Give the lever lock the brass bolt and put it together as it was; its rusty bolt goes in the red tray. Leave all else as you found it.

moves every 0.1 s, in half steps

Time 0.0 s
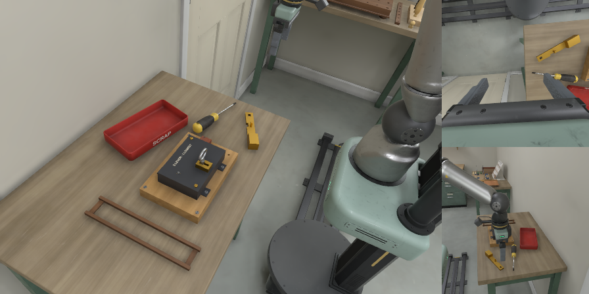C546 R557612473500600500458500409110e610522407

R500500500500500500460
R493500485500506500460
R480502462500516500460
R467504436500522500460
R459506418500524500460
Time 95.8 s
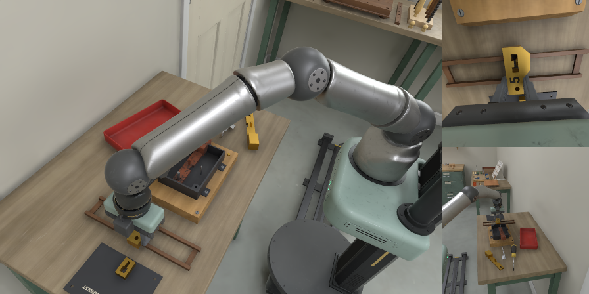C546 R472663332500600500591500458028e546576376

R500500500500500500511
hold
hold
hold
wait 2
R500476500
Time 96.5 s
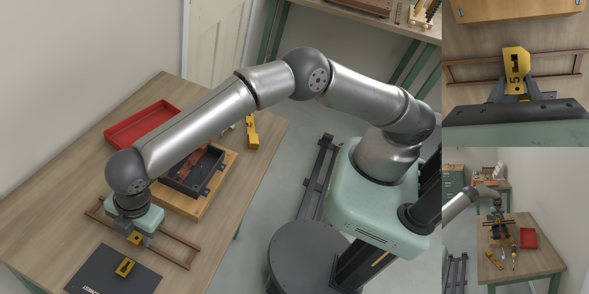C546 R472663332500600500591500458039e546576376

R503452507
R518444534
R531452565
R540462583
R543474588500500500497
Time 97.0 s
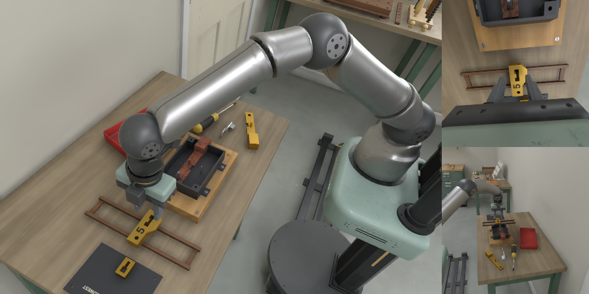C546 R478651345500600500590500457039e553561386

R546484592
R546488595
R546492595
R546494595
R546498595
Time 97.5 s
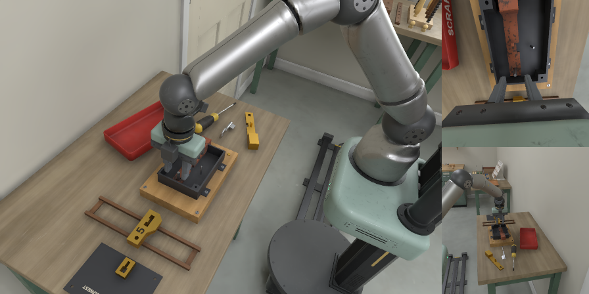C546 R491648371499600499591500458036e565546401

R544502594
R542512587
R535522575
R521530544
R507534515
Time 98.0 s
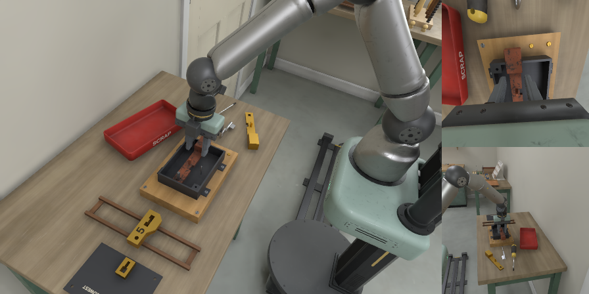C546 R501652392499600499590500457036e572540410

R500532500
R498524499
R500514500
R500504500
hold
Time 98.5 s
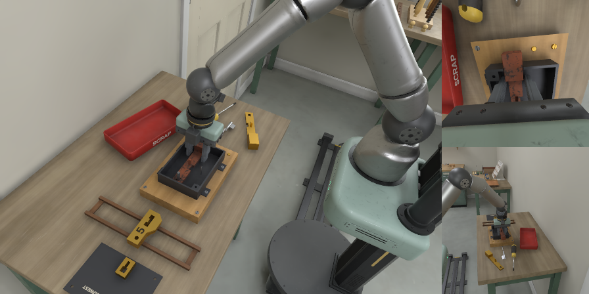C546 R501658392500600500591500458036e569543411

hold
R500500500500500500464
hold
hold
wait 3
R500484500
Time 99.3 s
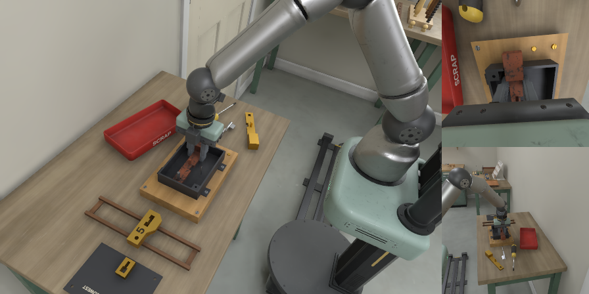C546 R501658392500600500591500458026e569543411

R500466500
R498456499
R498452499
R499440502500504500500
R493432510500510500500
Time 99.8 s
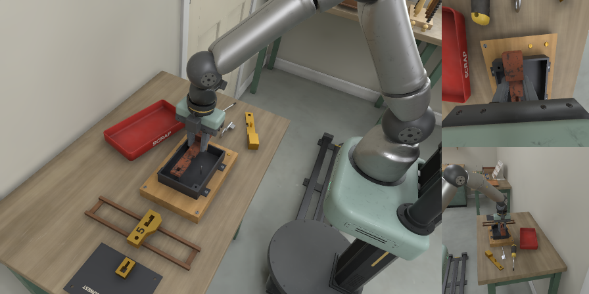C546 R501646392500600500590500456026e575538410

R465452537500512500500
R438478564500510500500
R427496578500510500500
R426504575500512500500
R426512575500512500500
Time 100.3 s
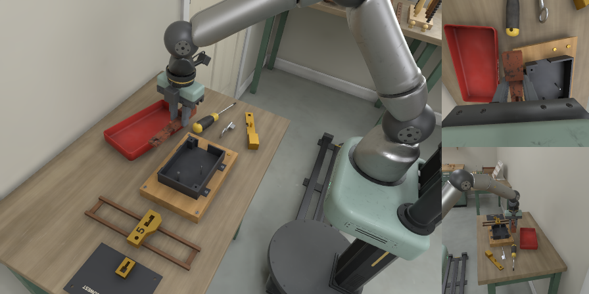C546 R485640408500600500585500447026e568545416

R428520576500512500500
R431532572502512501500
R438546562502510501500
R459554542501510503500
R480554522499508502500
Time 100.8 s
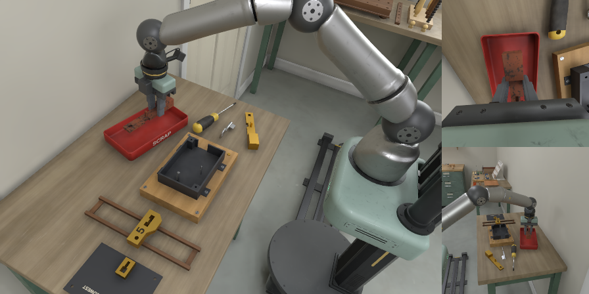C546 R468651426500600500579500438026e554563422

R493532507500504500500
hold
hold
hold
R501514496
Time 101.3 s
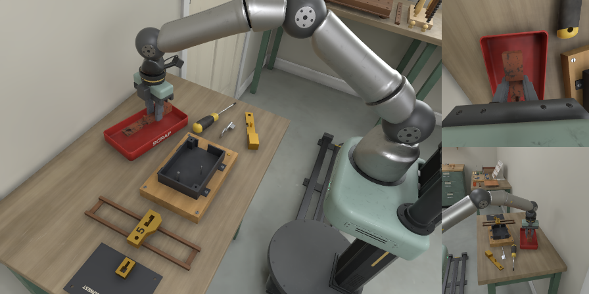C546 R467655427500600500577500437026e552566422

R502530494
R501538496
R501534496
R501522496
R501510498
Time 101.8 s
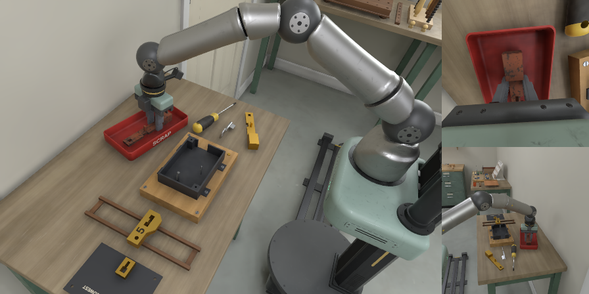C546 R467665425500600500578500437026e550570422

hold
hold
hold
R500502500500500500510
hold
hold
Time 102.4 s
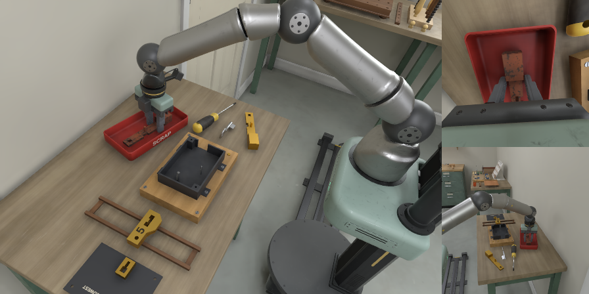C546 R467665425500600500578500437036e550570422

hold
hold
hold
R500480500500508500500
R500460500500516500500
R500452500500524500500
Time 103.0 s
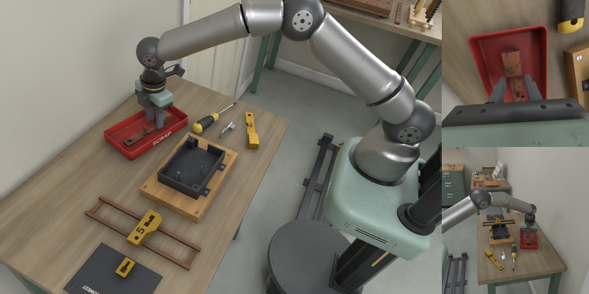C546 R467661425500600500574500432036e551568422

R503458499500532500503
R519470501500536500500
R533482501500538500500
R542492500500538500500e529460500
R544496499500536500500
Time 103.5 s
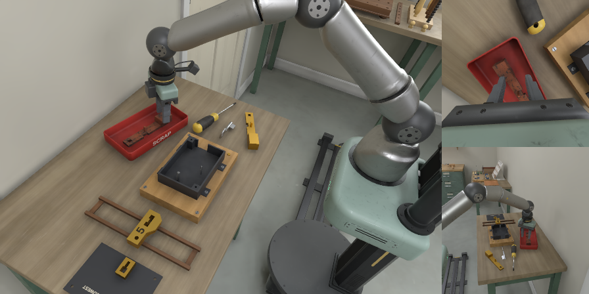C546 R475654425499600500544500410039e557559420

R543496501500536500500
R543496501500536500500
R544498499498536499500
R544498499498538499500
R543498501501538498500
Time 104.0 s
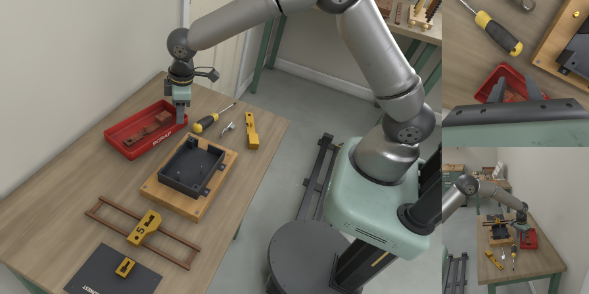C546 R487653425499600500509500400039e564549418

R543498501501536498500
R543500501500536500500
R544500499500536500500
R544498499500536500500
R543500501498536499500
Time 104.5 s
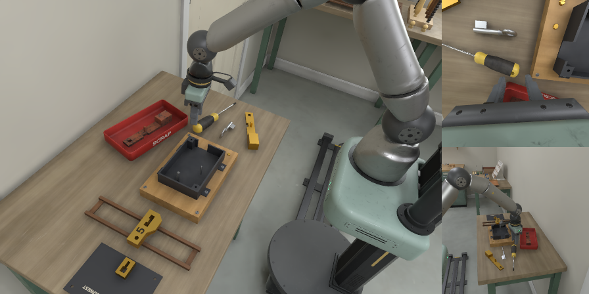C546 R499652425499600500474500403039e571542414

R545500502498536499500
R543500501500536500500
R544500499500538500500
R543500498501536498500
R543500501501536498500
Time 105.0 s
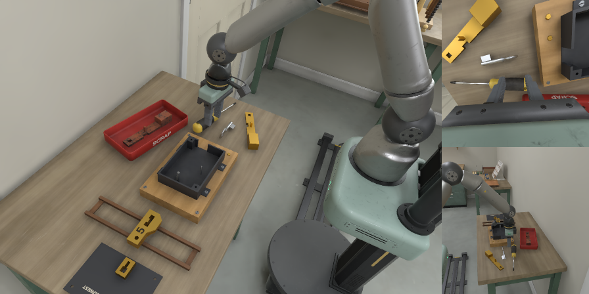C546 R512653425500600500442500418039e578536411

R543502501500536500500
R543502501500536500500
R544502499500536500500
R544502499498536499500
R543502501498538499500
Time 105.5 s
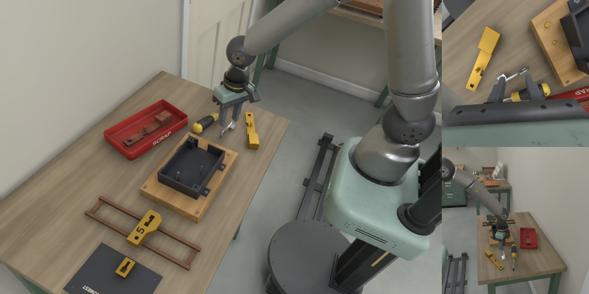C546 R524653426500600500417500444039e585531408

R543504501500538500500
R544504499500536500500
R544504499500536500500
R543504501501536498500
R543506501501536498500
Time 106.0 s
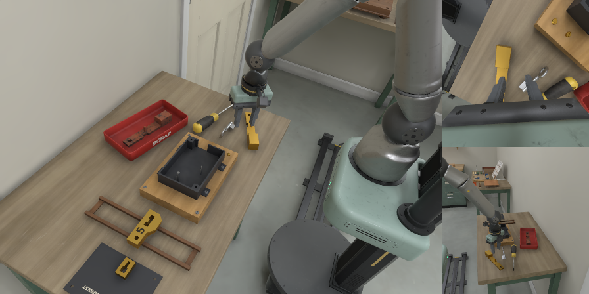C546 R535654426500600500404500473039e591528405

R542508500500536500500
R536516501500532500500
R526522501498524499500
R512516501498512499500
R504504501500504500500
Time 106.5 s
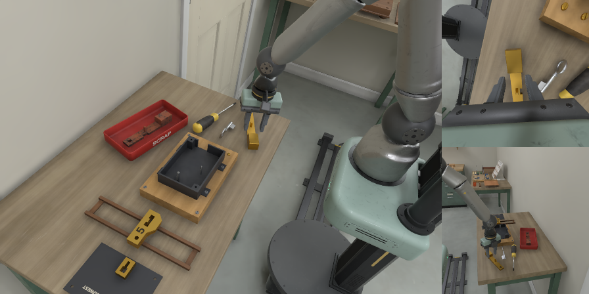C546 R543658426500600500400500498039e593527404

R500500500
hold
hold
hold
R500512500
R500526500
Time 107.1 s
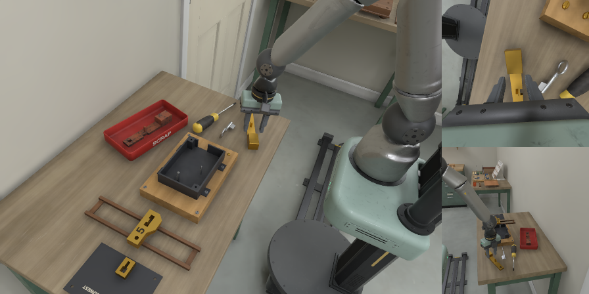C546 R543660426500600500400500498039e592527405

R500530500
R500528500
R500522500
R498512499
hold
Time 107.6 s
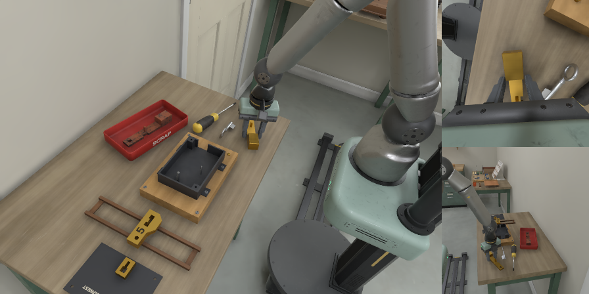C546 R543666426500600500400500498039e586530406

hold
R500500500
hold
R500500500500500500461
hold
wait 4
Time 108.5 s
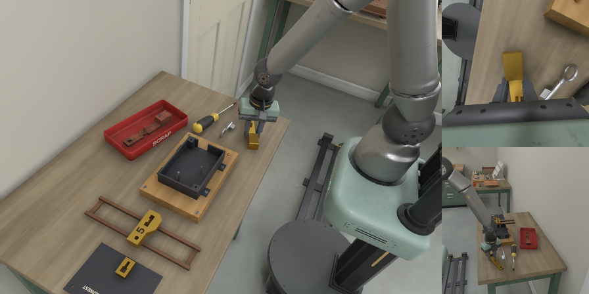C546 R543666426500600500400500498026e586530406

R497476498500488500500
R490452493500476500500
R478440482500470500500
R465438473500468500500
R456446465500466500500
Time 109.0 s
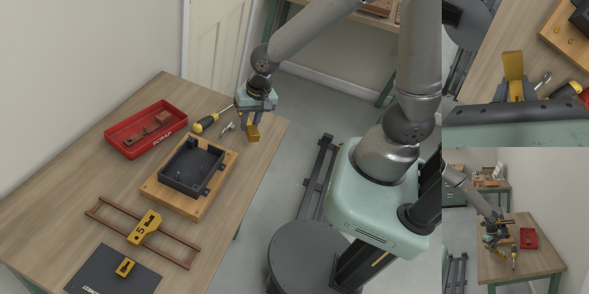C546 R538654422500600500403500477026e593527404

R451456459500466500500
R445468457500468500500
R443474453500468500500
R443478453500466500500
R443482453499466502500
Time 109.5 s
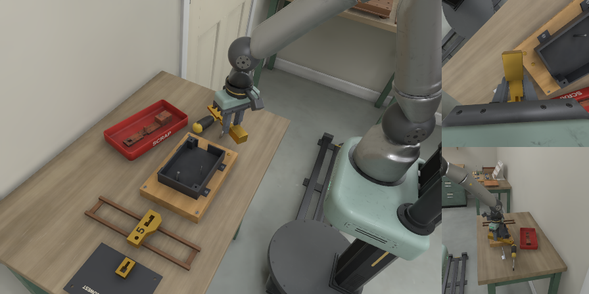C546 R522646408501600500417501444026e590528400

R441486452499466502500
R441490452500466500500
R441494452500468500500
R443498453500468500500
R449504458499466502500
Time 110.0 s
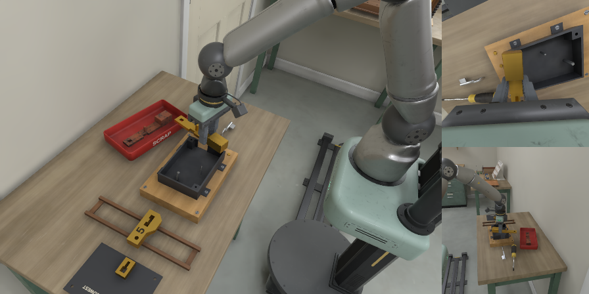C546 R505645395501600500439500421026e580533398

R457508468499462502500
R475504483500436500500
R492500494500406500500
R500496500499394502500
R502496501500394500500
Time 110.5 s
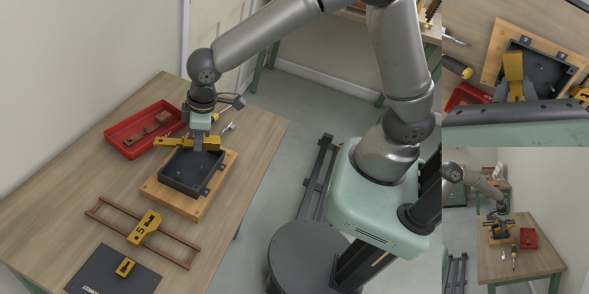C546 R501646392500600500513500401026e575537401

R502496501500394500500
R500496500500392500500
R500496500500392500500
R501498498500400500500
R500506500500438500500
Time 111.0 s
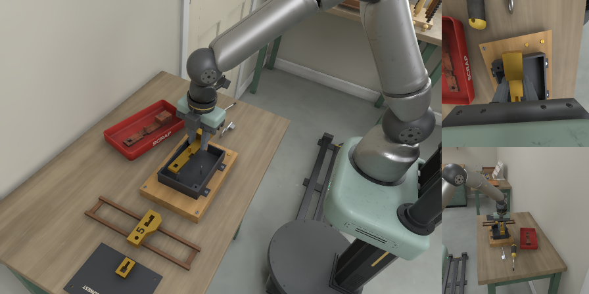C546 R501646392500600500589500454026e575538409

R500512500
hold
hold
hold
R500504500
R502510501500498500500
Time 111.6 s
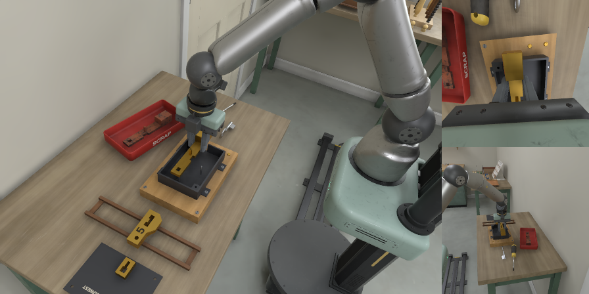C546 R501648392500600500590500457026e574539410

R502512501
R502510501
hold
hold
hold
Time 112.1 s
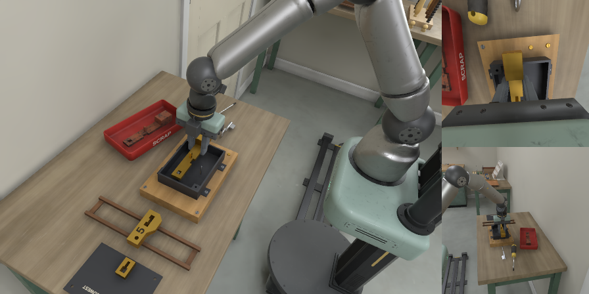C546 R501651392500600500591500458026e572540410

R500508500
R500520500
R500526500
R500524500502500501500
R500516500
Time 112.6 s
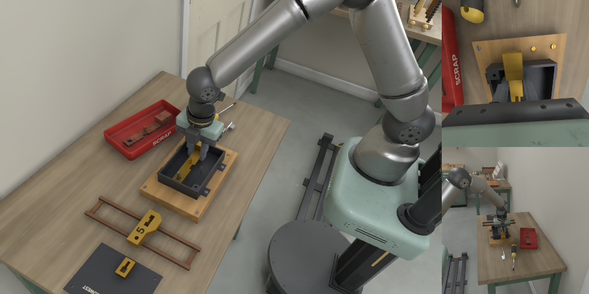C546 R501657392500600501591500458026e570542410

R500506500
hold
hold
R500502500500500500510
R500502500500500500509
hold
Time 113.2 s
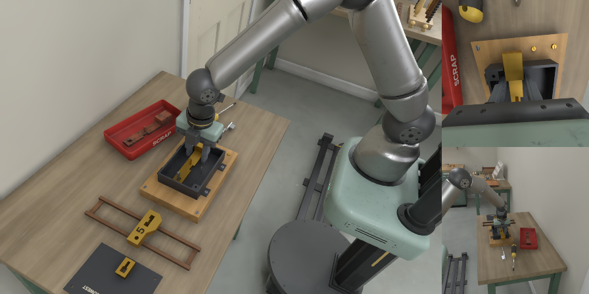C546 R501658392500600501591500458035e569543410

hold
hold
hold
R497480493
R493460483
R479460456
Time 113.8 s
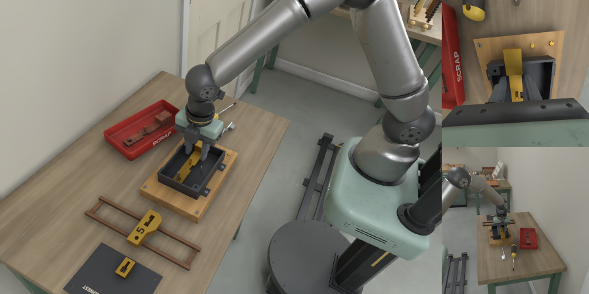C546 R500653390500600501590500457035e571541409

R466472430500500500504
R460484417
R461488415
R460494414
R459496416
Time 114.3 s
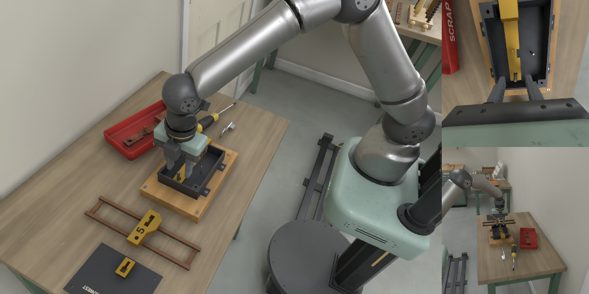C546 R490648368500600501590500457039e563547399

R459500416
R460502414
R458504413
R459508416
R460514417
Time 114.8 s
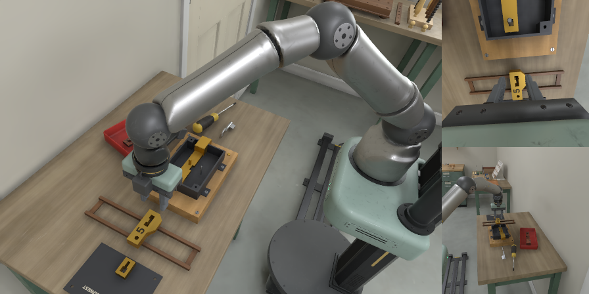C546 R478649345500600501590500457039e553560385

R463522421
R473534447499500502500
R487540476
R495524494
R499508497
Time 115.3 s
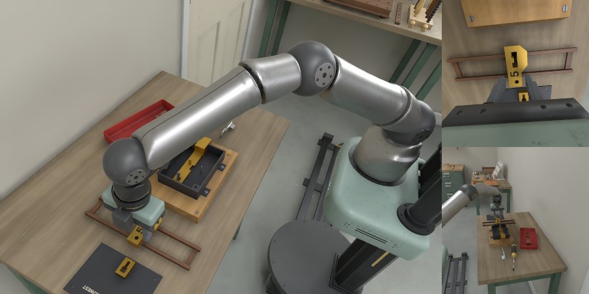C546 R473657332500600500590500457039e548573376

hold
hold
R500510500
R500522500
R499526502
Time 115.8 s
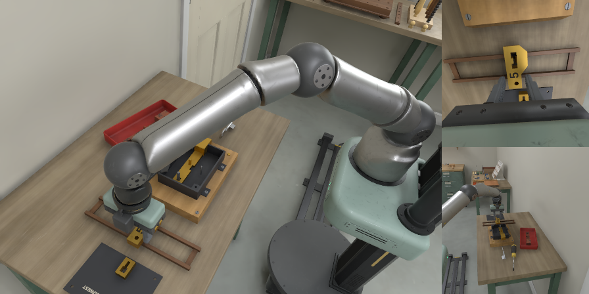C546 R473659332500600500590500457039e548574376

R499522502
R500518500498500499500
R500512500
hold
R500500500
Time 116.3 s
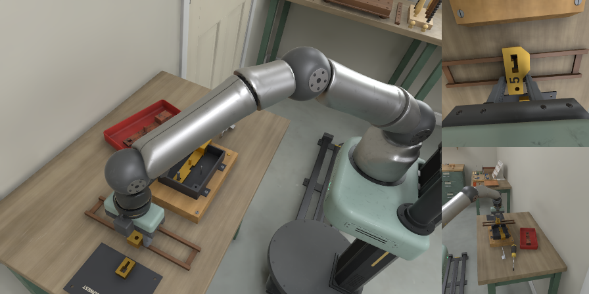C546 R473663332500600500590500457039e547575376

hold
hold
R500500500500500500461
hold
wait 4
R504476505
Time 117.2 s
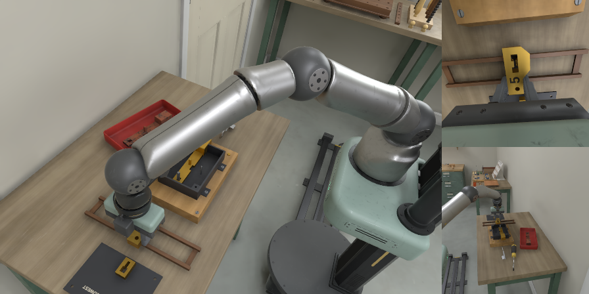C546 R473663332500600500591500457028e547575376

R507450515
R515434535
R525434556
R533444572
R537458579
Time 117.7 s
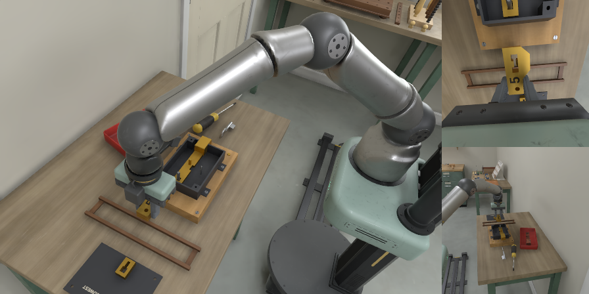C546 R478649344500600499590500457028e553560385

R540474583
R540482586
R539490588e536458554
R538496582e532466549
R528510561
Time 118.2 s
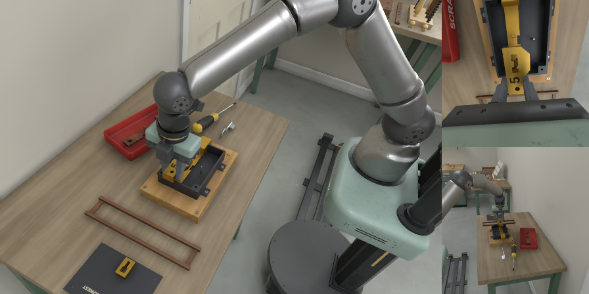C546 R488645368500600499590500457028e564547400

R518520537
R507514517
hold
hold
R500498500
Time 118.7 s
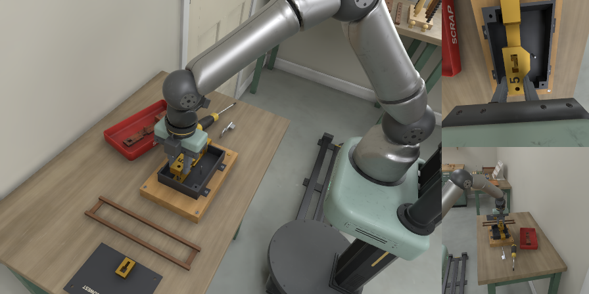C546 R491648372500600499590500457028e565546402

hold
R500504500
R500508500
R500512500503500499500
R500510500
hold
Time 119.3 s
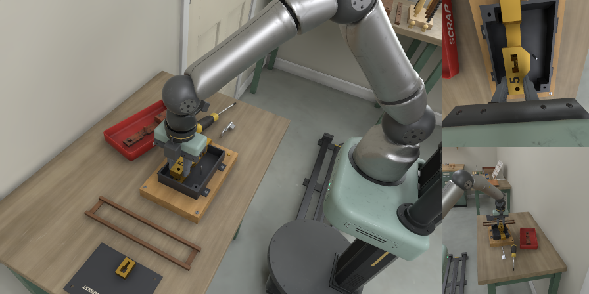C546 R491651372500600500591500458028e563547402

hold
R500498500
hold
R500500500
R500512500
R500524500
R502522501
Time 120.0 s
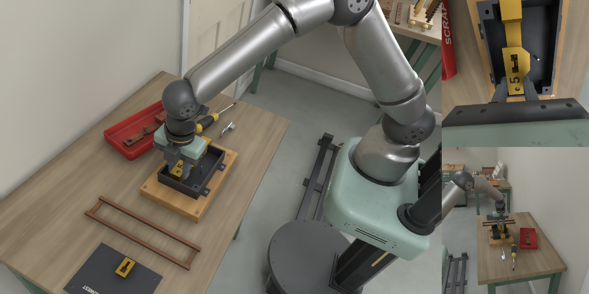C546 R491654372500600500590500457028e562548401

R502510501
hold
hold
R500502500500500500511
hold
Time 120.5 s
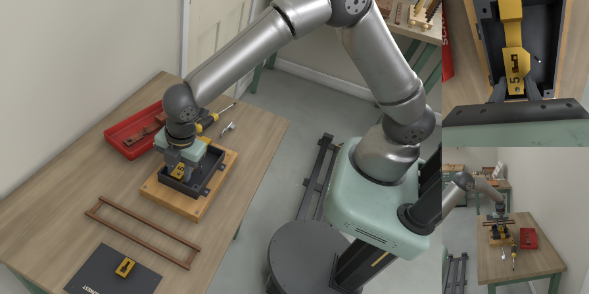C546 R491656372500600500590500457039e562549401

hold
hold
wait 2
R500476500500498500500
R499452497500494500500
R497444491500482500500
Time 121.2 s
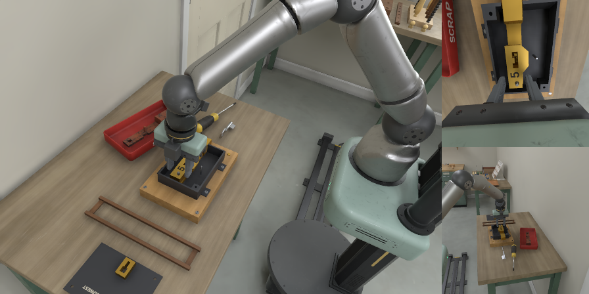C546 R491649372500600500592500461039e564547402

R492454480500468500506
R485468463500462500500
R481482450500462500500
R478492444500462500500
R478494444500462500500
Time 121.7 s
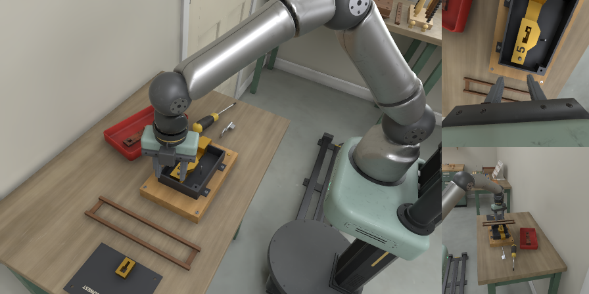C546 R486642360500600500600500496045e561549399

R478496444500462500500
R478500444500464500500
R479502442500464500500
R479504442500462500500
R478506444499462502500
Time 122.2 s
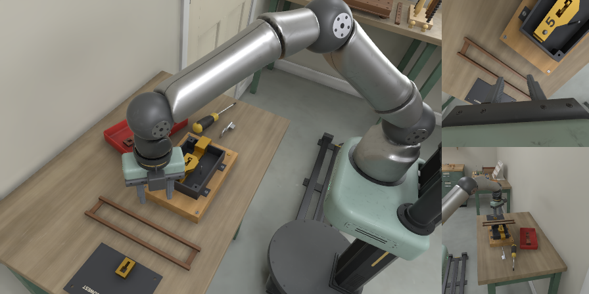C546 R480643344500600500595500532045e554558391

R477508445499462502500
R477510445500462500500
R480512445500464500500
R480514445500464500500
R480516445500462500500
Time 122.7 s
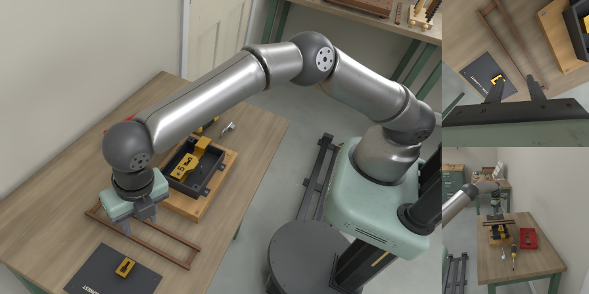C546 R475645330500600500580500560045e548571381

R479524446500462500500
R481528450499464502500
R482534456499464502500
R485540463500464500500
R489548473500468500500
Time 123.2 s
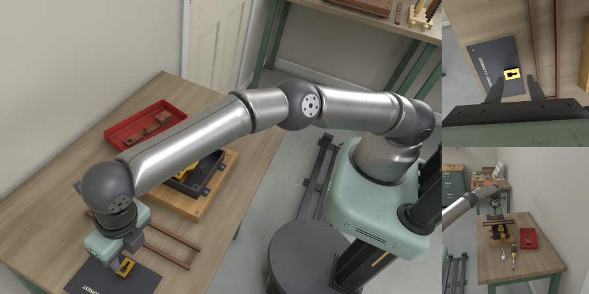C546 R470654317500600500553500585045e544588368

R496546485500474500500
R498528496499486502500
hold
hold
hold
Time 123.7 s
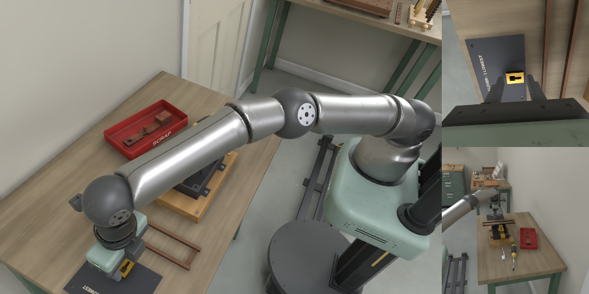C546 R469660316500600500543500590045e544592366

R500514500
R501528498
R499526497501500498500
R500514500
R500506500
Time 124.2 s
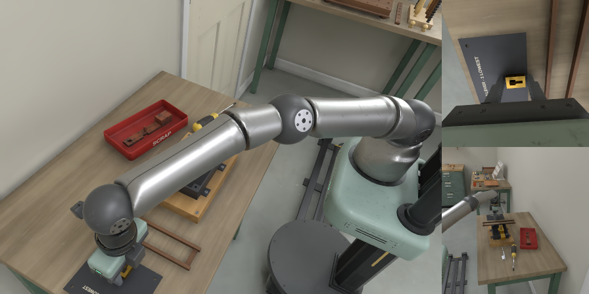C546 R469665315501600500543500590045e543595365

hold
hold
R500500500500500500460
R500500500500500500460
R500500500500500500465
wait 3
